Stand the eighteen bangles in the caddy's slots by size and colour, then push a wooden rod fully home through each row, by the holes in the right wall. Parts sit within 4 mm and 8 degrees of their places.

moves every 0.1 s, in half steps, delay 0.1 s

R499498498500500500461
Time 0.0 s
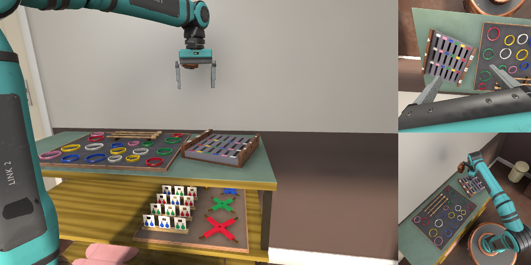C515 R498511451500600500401500486110

R495502498502502499500
R488510499504508500500
R482520499507516501500
R480524500512526501500
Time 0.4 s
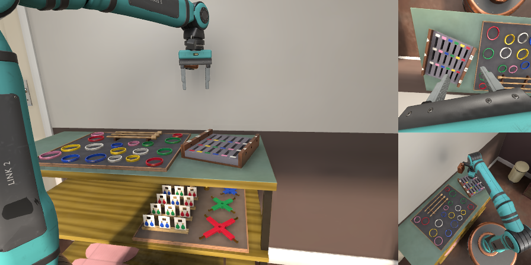C515 R497512451500600501401500487071

R479530503513536500500
R479532503517544499500
R477534502519548498500
R476534500521548497500
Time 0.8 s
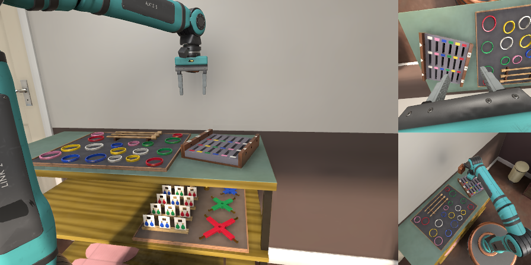C515 R494517452501600508400500507071

R476536500522548496500
R476536500522548494500
R474536501521550493500
R475536503520550491500
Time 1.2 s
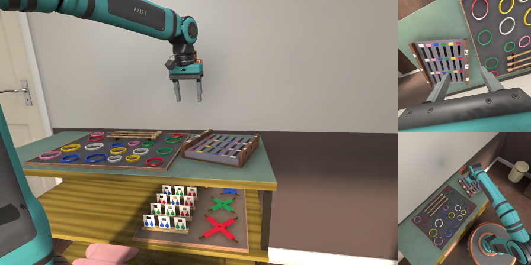C515 R490523452506598518406500533071

R475536503520548491500
R476536500519548489500
R476536500516548488500
R475536498516548488500
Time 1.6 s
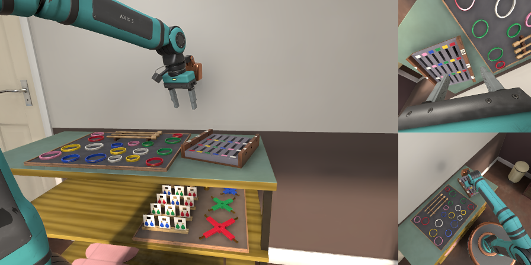C515 R487529453518595525418500557071

R474536501516548486500
R476536500515548484500
R474536501514550483500
R474536501512550483500
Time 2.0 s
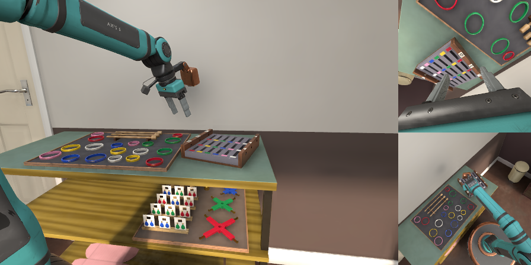C515 R483536453532591526436500577071

R473536499512550483500
R476536500511548482500
R475536498509548481500
R475536498509550481500
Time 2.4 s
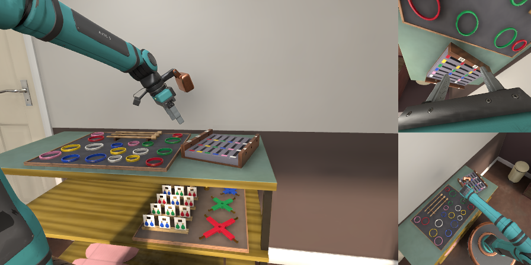C515 R479542453547586521459500591071

R475536498507550481500
R476536500504550480500
R476538500502550479500
R474538501502550479500
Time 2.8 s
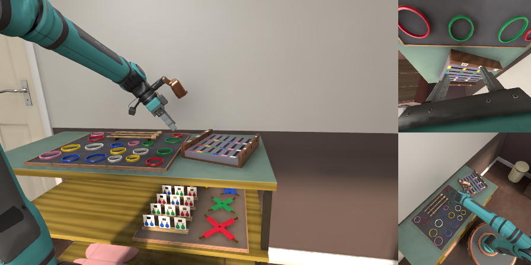C515 R475548453560580509485500599071

R473538499502550479500
R473536499500550480500
R473538499497550479500
R474538501495550480500
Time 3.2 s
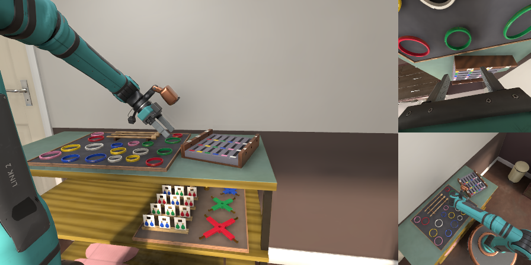C515 R471554454569572492513500599071

R476536500493546481500
R478532499494542483500
R481528498494534487500
R486526498496526491500
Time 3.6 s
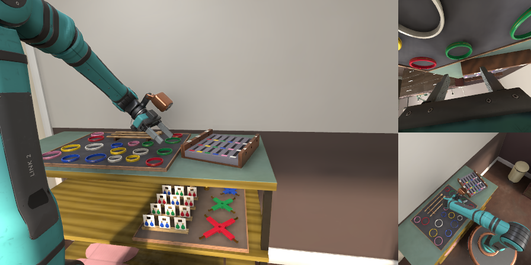C515 R467560454571564472537500593071

R490518498497518495500
R495510498498510496500
hold
hold
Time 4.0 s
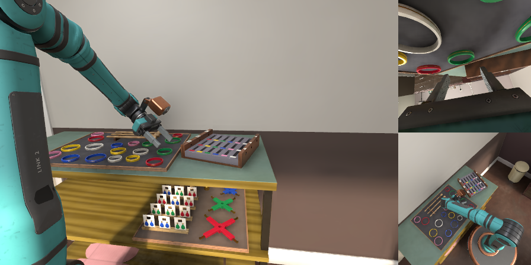C515 R466563454570562464546500589071

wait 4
R498496496
hold
hold
hold
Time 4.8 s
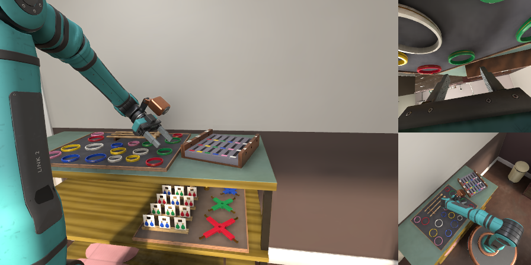C515 R465563454570561464546500589071

R499502498
R500518500
R500536500
R500544500
R499538498
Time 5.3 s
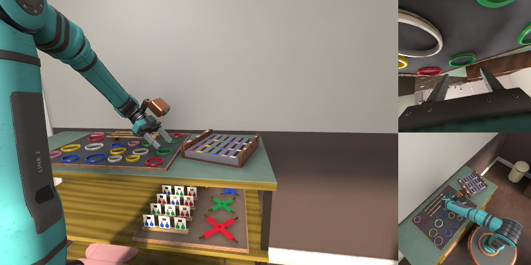C515 R465565454570561464546500589071

R499524498
R499514498
hold
hold
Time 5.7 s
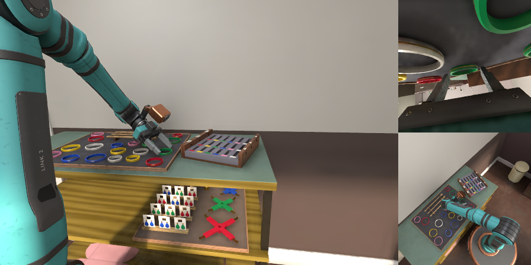C515 R465570454570561464546500589071

R499498498
R499498498500500500488
hold
hold
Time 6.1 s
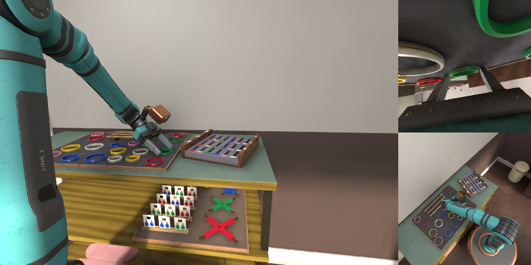C515 R465571454570561464546500589061

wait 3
R501482497502500504500
R504466498503500507500
R511448499508500518500
R520440500514500526500
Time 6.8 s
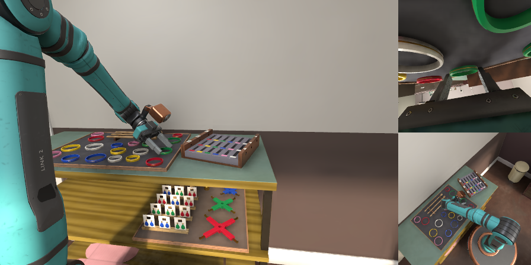C515 R466569454569562464546500589061

R534436502519500536500
R547436502520500539500
R562446505522500543500
R571456507522500543500
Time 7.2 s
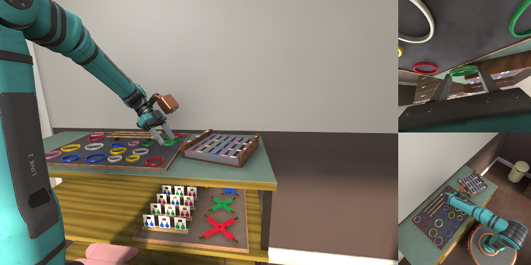C515 R470560454558576470546500589061

R579466510525500544500
R584476510525500544500
R586484509525500544500
R587490508524500542500
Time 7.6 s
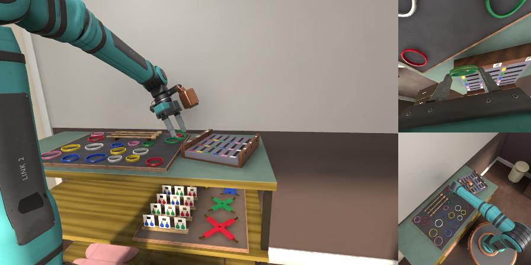C515 R482554456537591480546501589061

R587496508524500542500
R588498510524500542500
R586500511525500544500
R586504509523500545500
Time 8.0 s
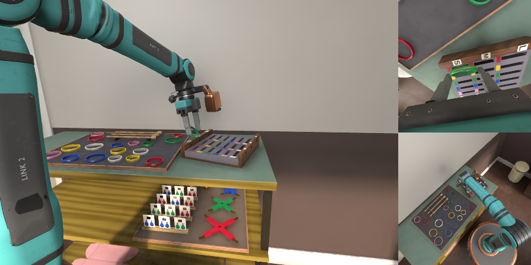C515 R496554457514599492546500589061

R586506509523500545500
R584510510522500543500
R577512509522500538500
R567514507520500533500
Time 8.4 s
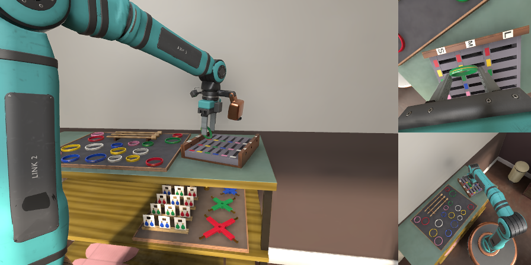C515 R510555459489599505546501589061

R550518503514500526500
R534520502510500517500
R518516501505500511500
R509508500
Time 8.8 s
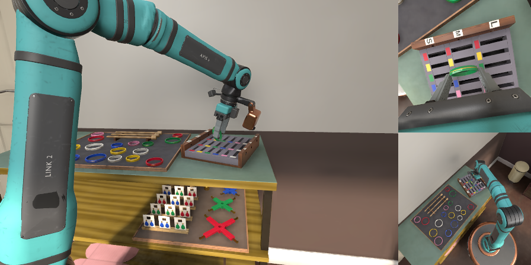C515 R519558460473595514546500589061

hold
hold
hold
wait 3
R497496497
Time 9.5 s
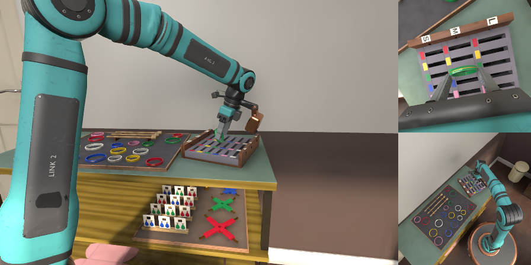C515 R520559460471595515546500589061

hold
hold
R496498500
R494502501
R490506502499500498500
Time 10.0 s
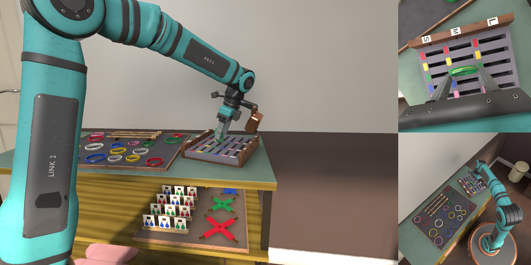C515 R520559460471595515546500589061

R490508502
R490506502
R490506502
R490506502
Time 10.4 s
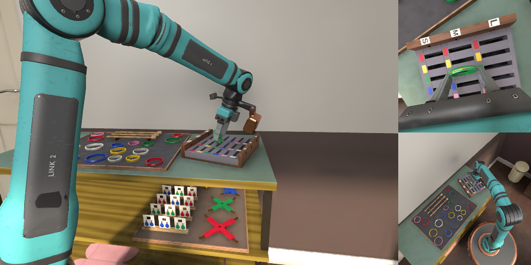C515 R519561461472595514546500589061

R492506502
R496506500
R498504496499500498500
R506502493496500491500
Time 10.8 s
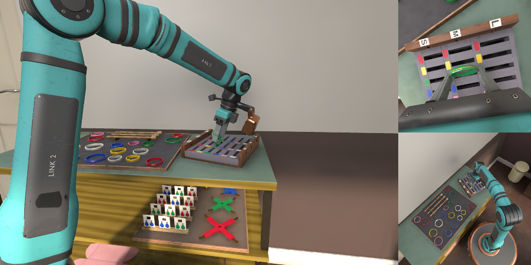C515 R518562462472595514546500589061

R511500491492500484500
R516498491488500475500
R514500491487500471500
R508504494487500471500
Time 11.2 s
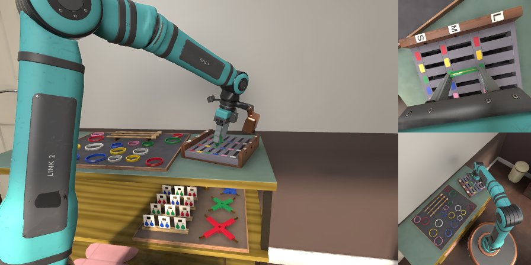C515 R519563461480597510546500589061

R505508496488500475500
R503512497489500476500
R501512497490500478500
R501510497492500482500
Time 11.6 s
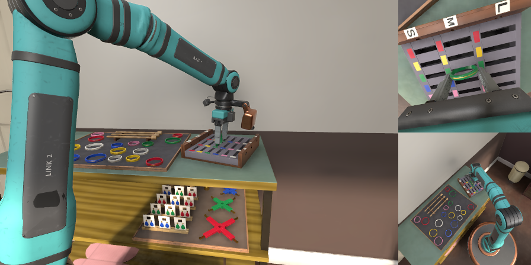C515 R520565460494600503546500589061

hold
hold
R499498498
hold
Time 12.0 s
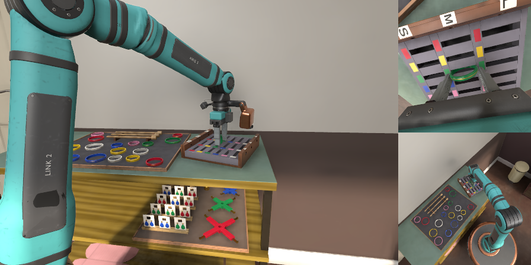C515 R521566460500600500546500589061

hold
R499498498500498500507
hold
hold
R499496498500500500500
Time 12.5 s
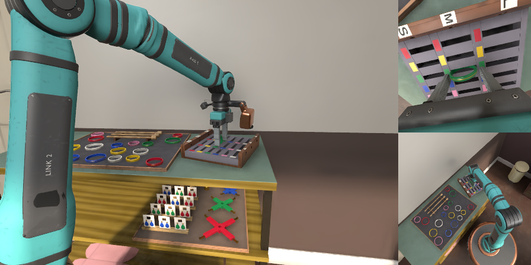C515 R521566460500600500546500589068

R497486497499502498500
R497470497497502495500
R490446492494506487500
R479422488488508479500
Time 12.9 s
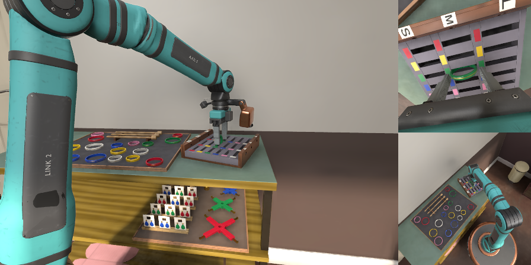C515 R520564460501600499546500589068

R455414474485512472503
R429420460480514465500
R404442445478514462500
R389470436475516461500
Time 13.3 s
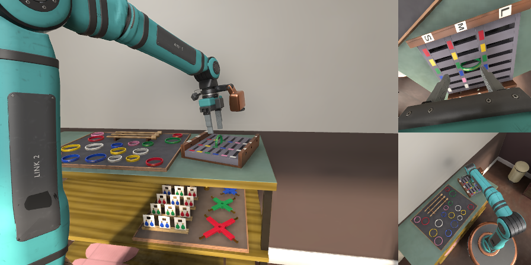C515 R513552456516598490552500585071

R381498433475516461500
R380518434474516462500
R379528433473516464500
R379532433473516464500
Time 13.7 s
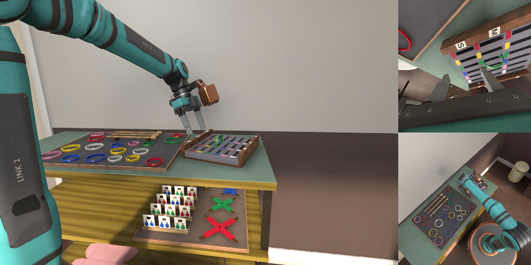C515 R495551446535590475559500581071

R379534433471516465500
R377536433471516465500
R383536437470516468500
R392536442471514471500
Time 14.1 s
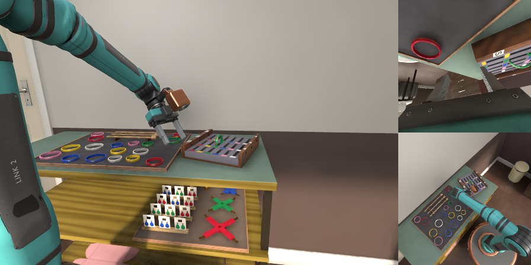C515 R476557437549576458566499575071

R411532451476512476500
R432530463482510484500
R455524474489506490500
R476514487494504496500
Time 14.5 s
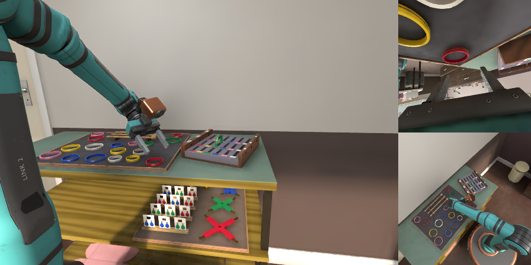C515 R462562429556563446570499571071

hold
hold
hold
hold
hold
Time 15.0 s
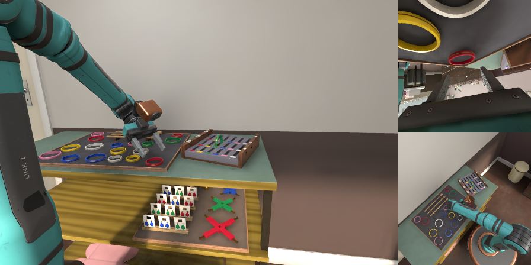C515 R460563428556562444571500570071

R499500498
R501500497
hold
hold
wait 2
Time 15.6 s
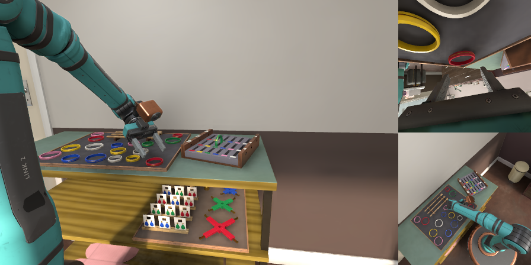C515 R460563428555562444571500570071

R500516500
R500534500
R500542500
R499538498
R499524498
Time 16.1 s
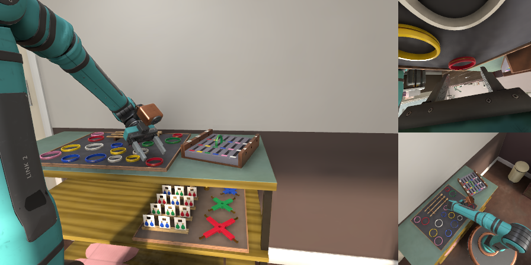C515 R460567429556562444571500570071

R499514498
hold
hold
hold
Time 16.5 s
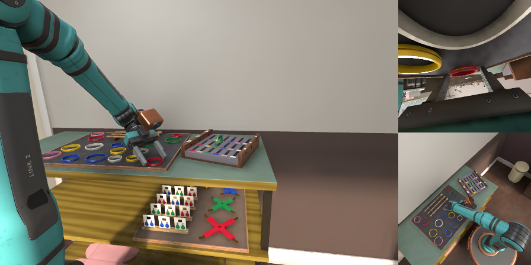C515 R460571429556562444571500570071

R499498498500500500488
hold
hold
hold
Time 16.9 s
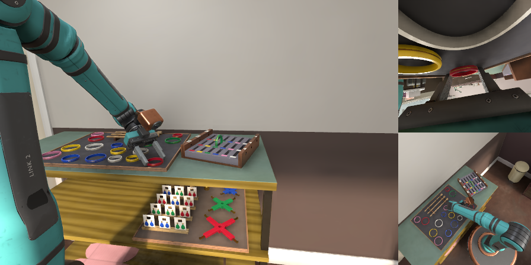C515 R460571429556562444571500570061

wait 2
R500482500501500502500
R503468503505498506500
R510450508513496514500
R520442515521492521500
R535440528526490528500
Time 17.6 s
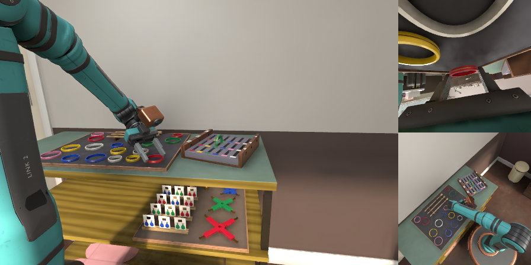C515 R461567429554564446570500571061

R547442540530488532500
R557450548532488536500
R564460554533488538500
R568468557533488538500
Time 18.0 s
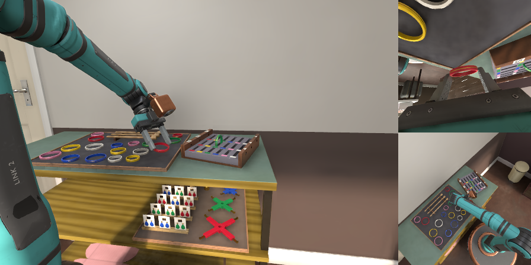C515 R467559435545580459566501575061

R570476560533488538500
R570482560533488538500
R570486560531488539500
R570490562531486539500
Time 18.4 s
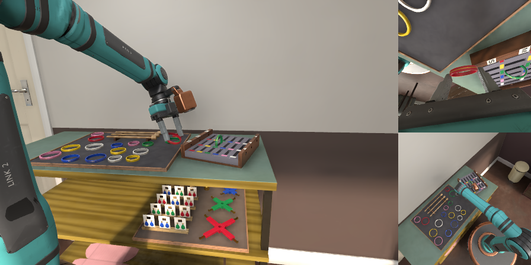C515 R478555444528593477561501579061

R570492562530486541500
R570494562530488541500
R570496562528488542500
R570500562528488542500
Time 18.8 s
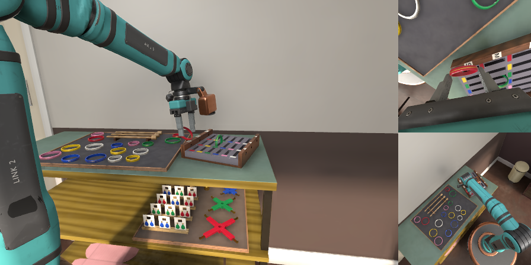C515 R489554454507600494555501583061

R568508561526488541500
R560516554525488539500
R550524545520490535500
R534530531516492526500
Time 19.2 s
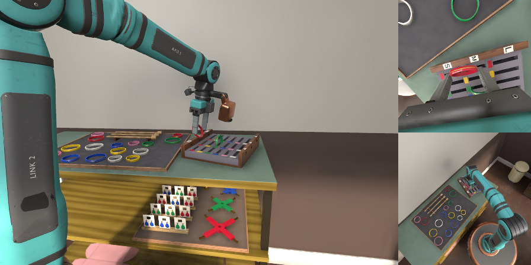C515 R500555464484598508549501587061

R520530519510496517500
R509522509
R503512503
hold
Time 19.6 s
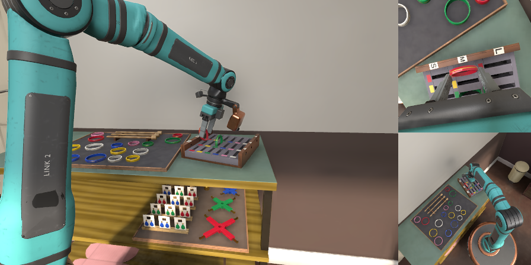C515 R505560468472595515546500589061

hold
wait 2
R495498498
R493500499
R491502500
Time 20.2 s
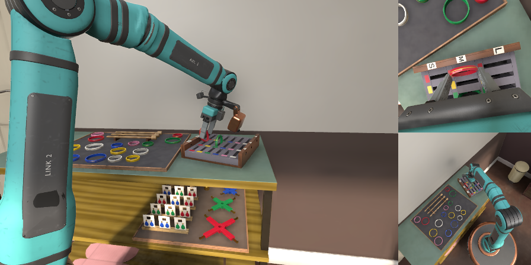C515 R505560468471595515546500589061

R490504502
R490506502
R490506502
R494506501
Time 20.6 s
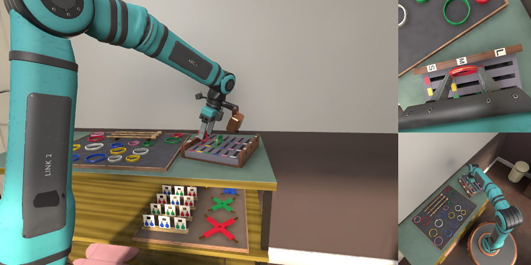C515 R504561469471595515546500589061

R499504498499500498500
R505502496497498493500
R512500492493498485500
R514500491489500476500
